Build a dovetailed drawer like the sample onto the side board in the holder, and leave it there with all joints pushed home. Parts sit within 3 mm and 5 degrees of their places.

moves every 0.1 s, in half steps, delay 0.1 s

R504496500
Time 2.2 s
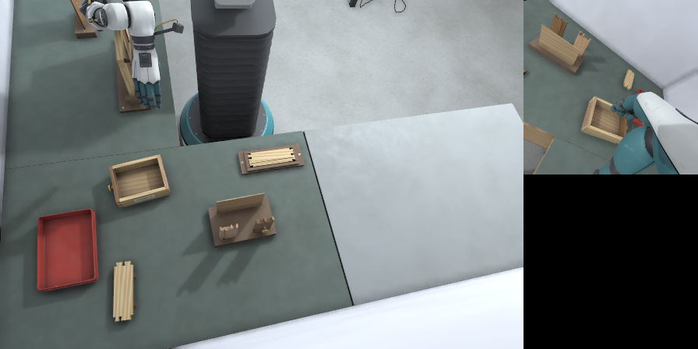C567 R442745424500600500513500401096t515488623i521606624m504606625r487607622l472604602e389738492

hold
Ri501500500r500489501l500498501
R502498502i502500500m501500500r500458494l502476507
Rm502500500r502436467l506446496
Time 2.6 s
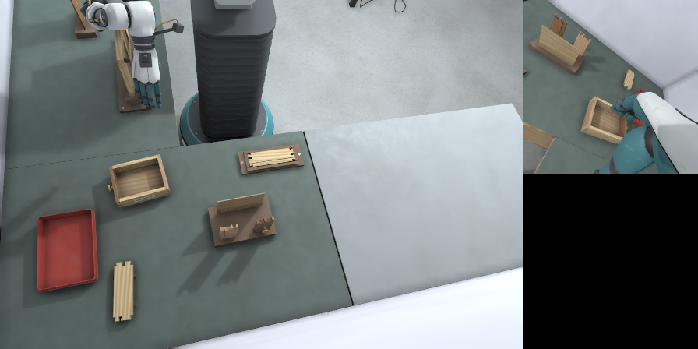C567 R443745423500600500513500401096t515488623i522605624m504606625r487601622l472603603e389738492

Rm502500500r503447447l507438468
Ri501500500r502475452l504460454
hold
Rl501500483
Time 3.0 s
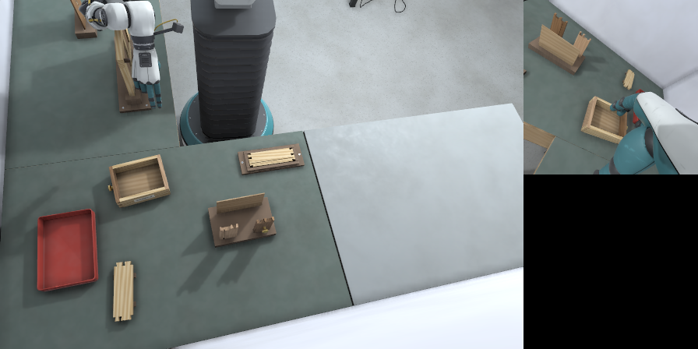C567 R442745424500600500513500401096t515488623i523605624m506606625r490540570l478538570e389738492

Rt500501500i500499500m500499500r500500498l501500495
R500488498500502496500t500512501i500485501m500488500l501500497
R497476494501506492500
R489458487502510484500t500514501i500487500m500488500
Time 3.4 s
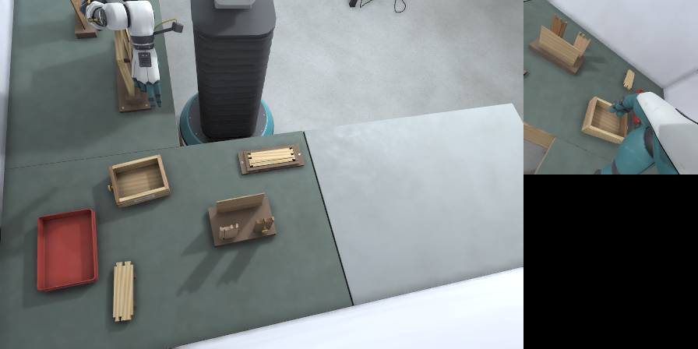C567 R442744423502600500513500401089t515494624i524597626m506600625r490540567l479539561e389738492

R486444482502514478500t500512500i500489500m500488500l500500499
R480432480501516472500t500513500i500488500m500488500
R478422477502520468500t500513500i500488500m500488500
R475418475502520466500t500512500i500488500m500488500
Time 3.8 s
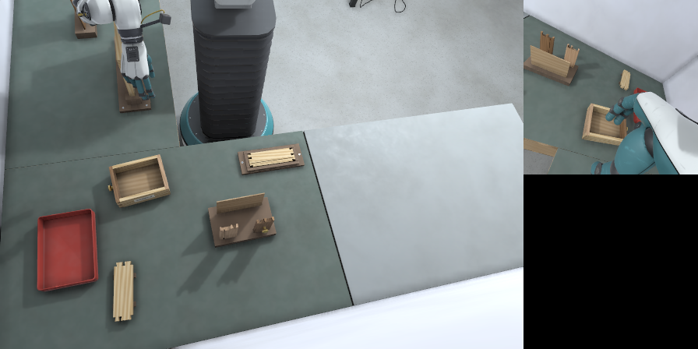C567 R439732419520598501501500400055t515511624i524580625m506583625r490540567l478539560e386730491

R475416473504522464500t500510500i500490500m500488500
R475416473504522464500t500509500i500495500m500489500
R477416475504522464500t500502500i500497500m500495500
R477416475502522464500t500503500m500497500
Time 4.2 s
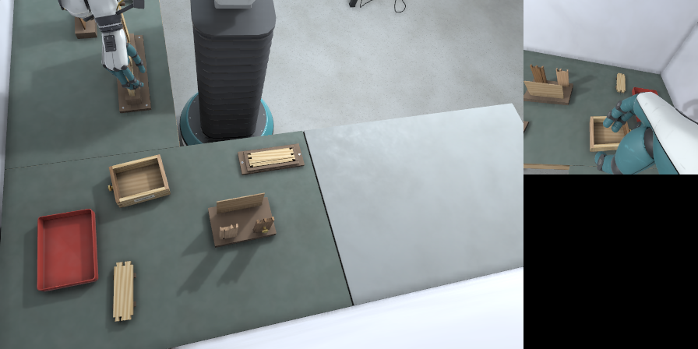C567 R434716414543590499487505401033t515522624i524571625m506570625r490540567l478539560e386724488

R477416475502522462500i500498500
R474416477502520462500t500508498i500495499m500495498r500501498l501500498
R474414479500516462500t500503499i500498499m500498499r500500499l501500500
R474416481498516462500t500501500i500501500m500501500
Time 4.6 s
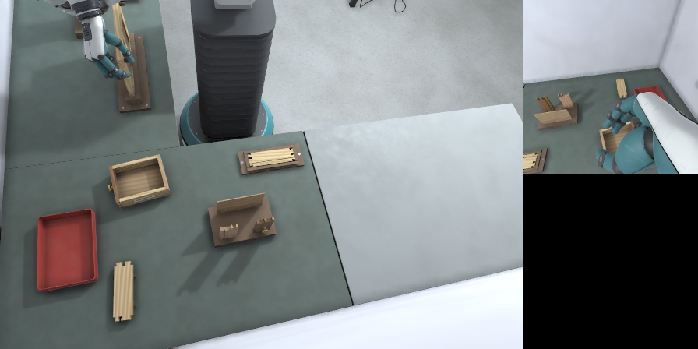C567 R430701409561579494477510403026t515526624i524567625m506568625r490540566l479539559e386721485

R474418481496514461500t500497501r500500501l500500501
R472420479496514459500t500498501
R473424475496512459500
R475428471496512459500
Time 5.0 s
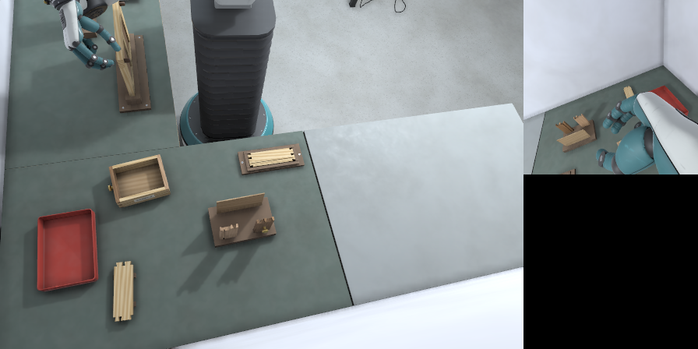C567 R425685405579560486471516405030t515524624i524569625m506570625r490540566l479539560e387717482

R475434469496512459500
R478438463496512459500
R478444459496512459500
R481448456496512459500
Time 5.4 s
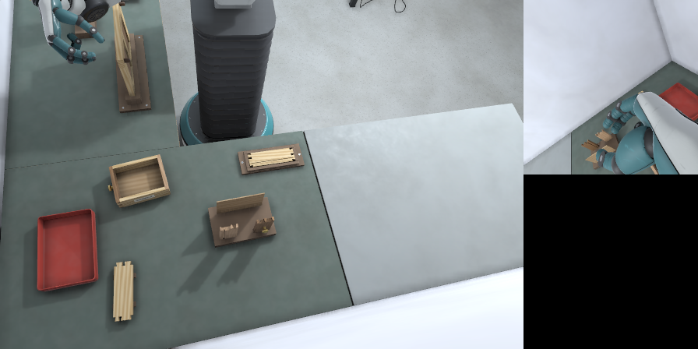C567 R420672398591536479469522407030t515524624i524569625m506570625r490540566l479539560e390714478

R483454450498512460500
R488460446500512460500
R490464441501512458500
R493470439501512458500
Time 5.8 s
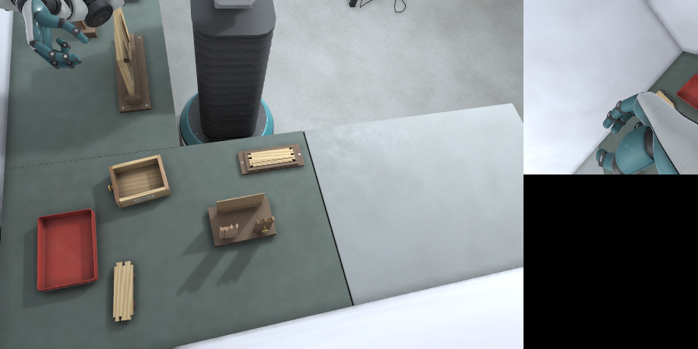C567 R416662385595507470470531410030t515524624i524569625m506570625r490540566l479539560e395712470

R497474437502512460500
R501476438504512460500
R503476440504512460500
R504480442505510458500
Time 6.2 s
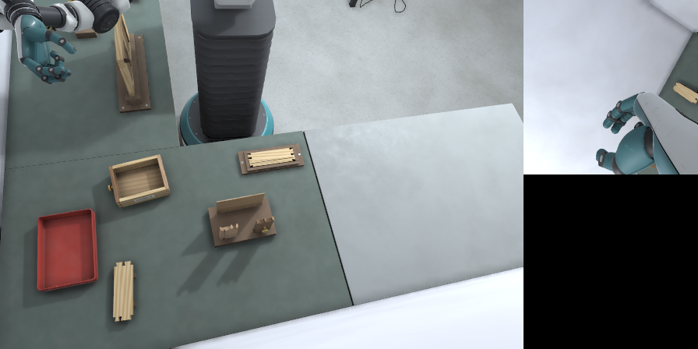C567 R415658374592485464473540413030t515524624i524569625m506570625r490540566l479539560e400711466

R506480444505510458500
R508482447505510458500
R508482449505510458500
R509482453504510460500
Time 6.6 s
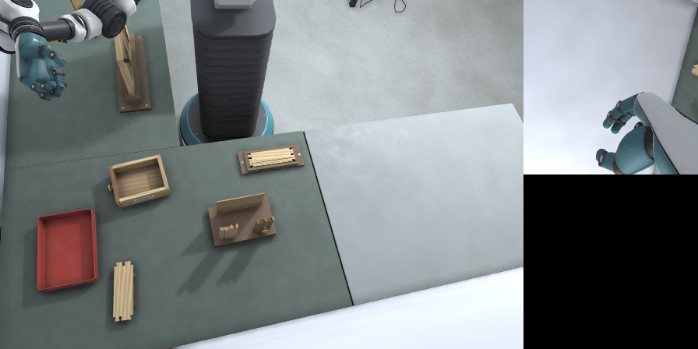C567 R416653360581459457481551416030t515524624i524569625m506570625r490540566l479539560e408710459

R511482455504510460500
R513482457505508458500
R513482457505508456500
R514484461503508458500
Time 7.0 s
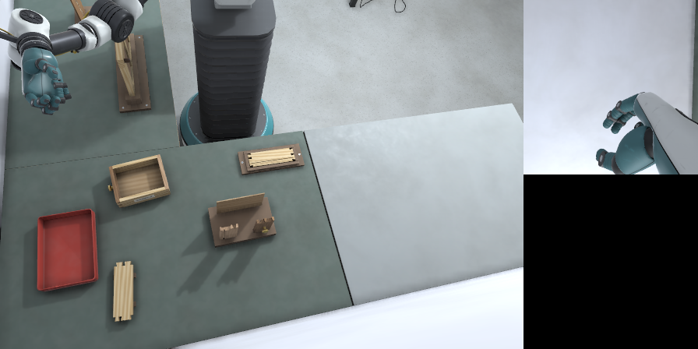C567 R417650351564440452492557418030t515524624i524569625m506570625r490540566l479539560e414709455

R516488464503508458500
R518492464503508458500
R520492466503508458500
R519494476502506468500
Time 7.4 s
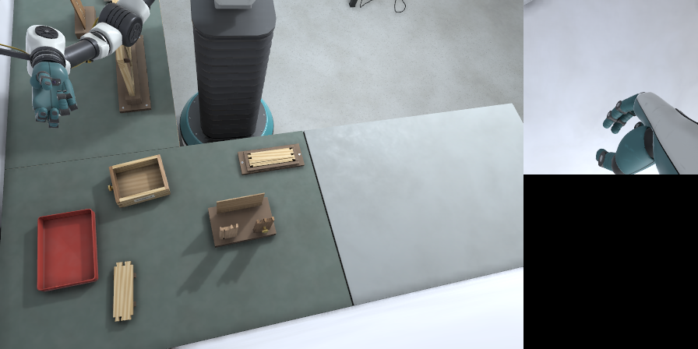C567 R418648344545428448503559420030t515524624i524569625m506570625r490540566l479539560e419710453

R511496491500504484500
hold
hold
hold
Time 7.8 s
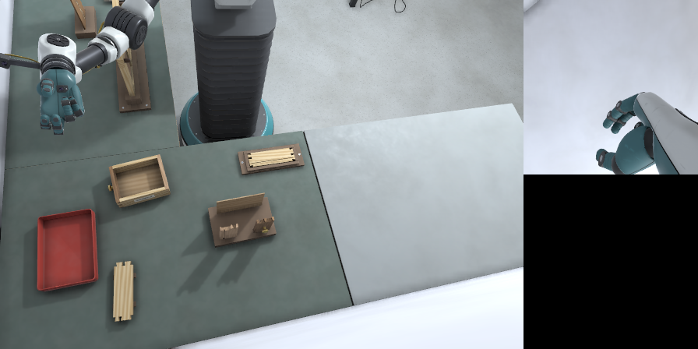C567 R420648341536423447507559420030t515524624i524569625m506570625r490540566l479539560e423711451

hold
hold
R508494505
R507492507
R507492509
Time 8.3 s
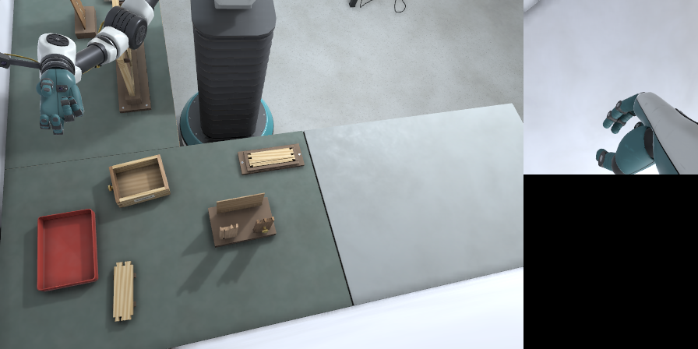C567 R420648341536423447507559420030t515524624i524569625m506570625r490540566l479539560e423711451

hold
hold
hold
R511498491500502484500
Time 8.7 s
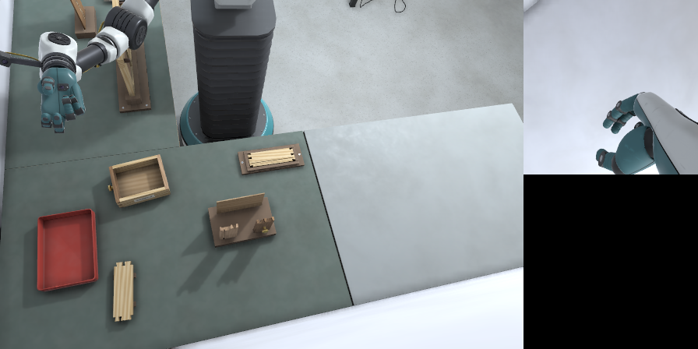C567 R420647342536423447507559420030t515524624i524569625m506570625r490540566l479539560e423711451

R520500480499506470500
R529506473500508460500
R531512475501508458500
R530516479501508458500
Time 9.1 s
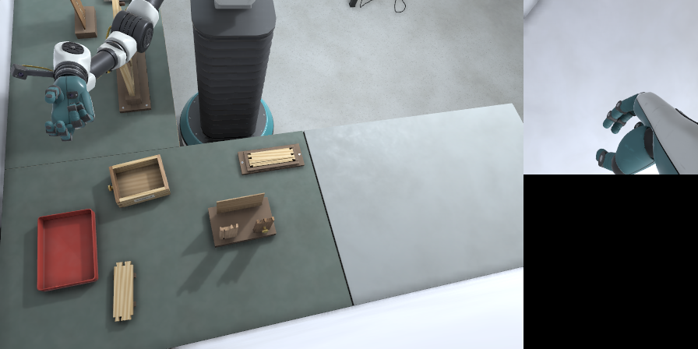C567 R423648337518418446516557419030t515524624i524569625m506570625r490540566l479539560e428712450

R528520483501508458500
R528526487501508458500
R527530491501508458500
R529534495500510460500
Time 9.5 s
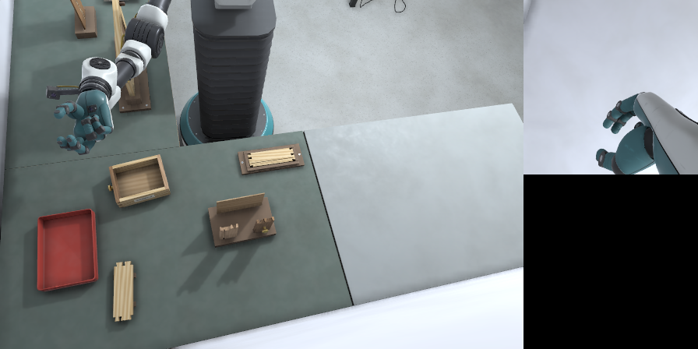C567 R427654332488417445528550418030t515524624i524569625m506570625r490540566l479539560e438717448

R527536497500510462500
R520526502501506472500e504518502
R511514505500502484500e490508503
hold
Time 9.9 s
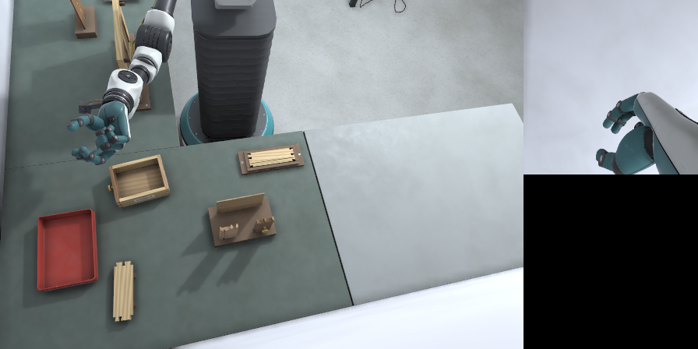C567 R430660331471421446533545417030t515524624i524569625m506570625r490540566l479539560e442720448

hold
hold
hold
hold
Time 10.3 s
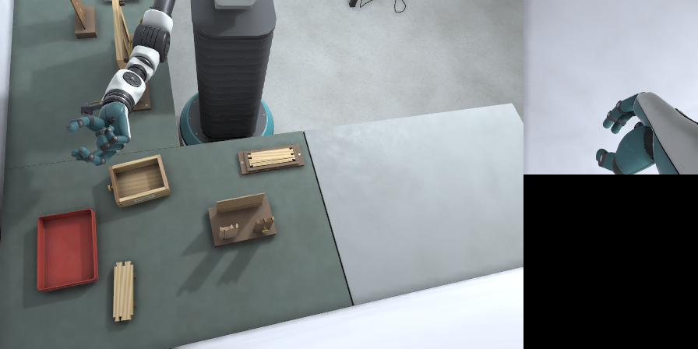C567 R430661331470422446534544417030t515524624i524569625m506570625r490540566l479539560e440721448

R503494506
hold
hold
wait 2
B501500501
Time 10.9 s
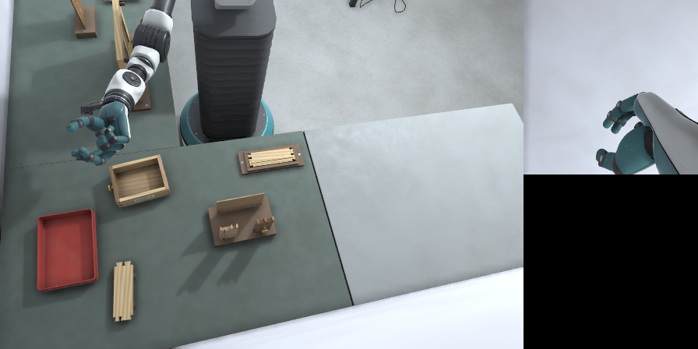C567 R430661331470422446534544417030t515524624i524569625m506570625r490540566l479539560e440720448

B506501504
B514504509
B523506515
B531508520
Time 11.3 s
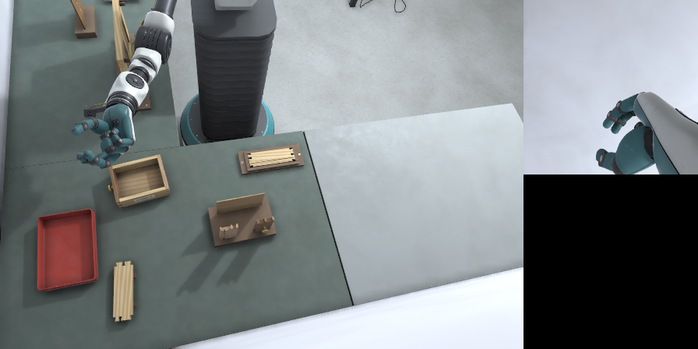C567 R436660326471422445536544418030t515524624i524569625m506570625r490540566l479539560e445720442

B537509524
B540511527
B542511528
B541511527
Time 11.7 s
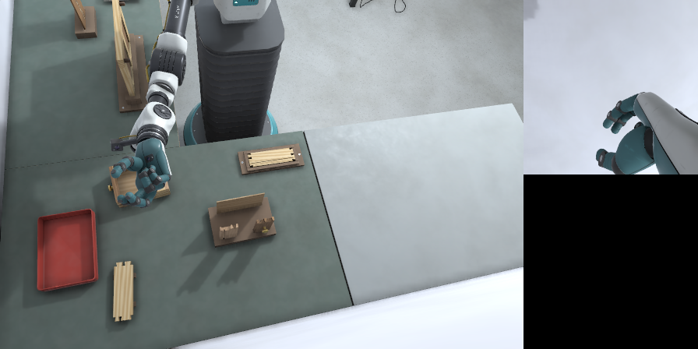C567 R457661307475422443542545421030t515524624i524569625m506570625r490540566l479539560e455720427

B539510526
B533509523
B527507518
B519505512
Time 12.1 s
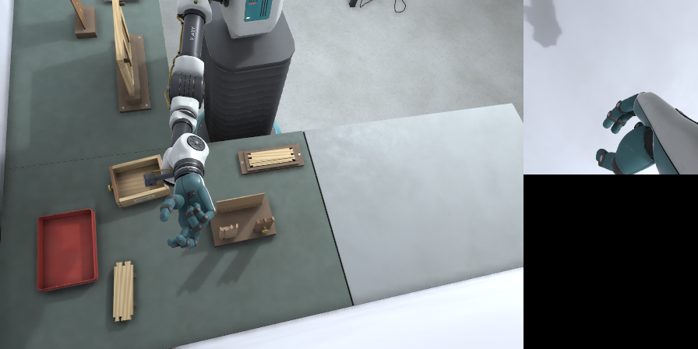C567 R480661289479422441547544424030t515524624i524569625m506570625r490540566l479539560e470720409

B510502506
hold
hold
hold
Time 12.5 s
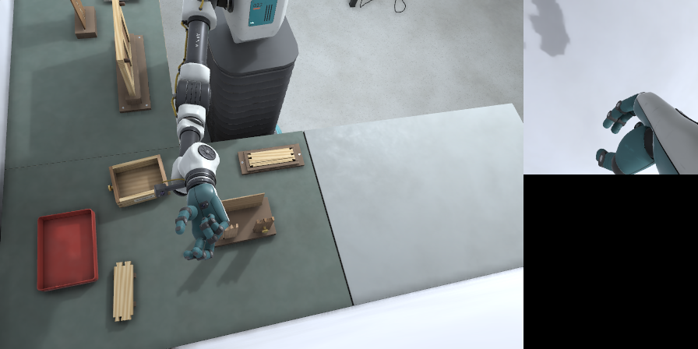C567 R484661286480422441548544424030t515524624i524569625m506570625r490540566l479539560e474721403

hold
hold
hold
hold
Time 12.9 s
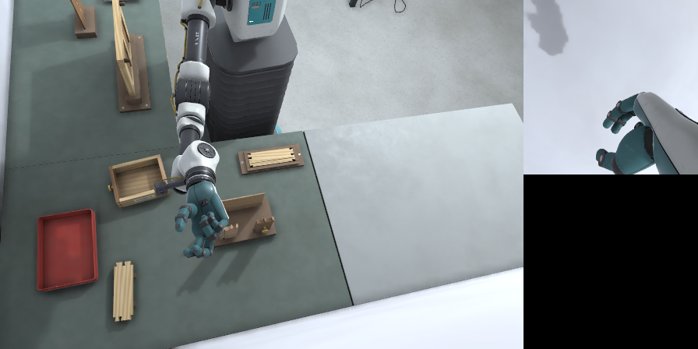C567 R485661286480422441548544425030t515524624i524569625m506570625r490540566l479539560e475720403

hold
hold
hold
hold
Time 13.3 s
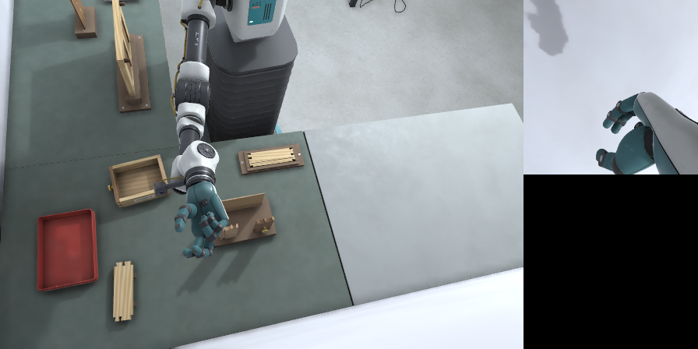C567 R485661286480422441548544424030t515524624i524569625m506570625r490540566l479539560e475720403

R504504504501500494500
R504512502502500486500
R504522500504500480500e524510503
R502528500504502478500e530510505
R502540498509504475500e530514503
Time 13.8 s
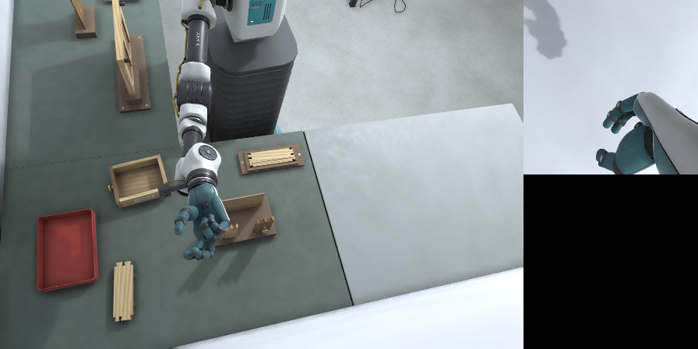C567 R485663286474424440552541425030t515524624i524569625m506570625r490540566l479539560e477721404

R502552496510506467500
R503560494512506463500
R503562494514506461500
R504560496516506462500
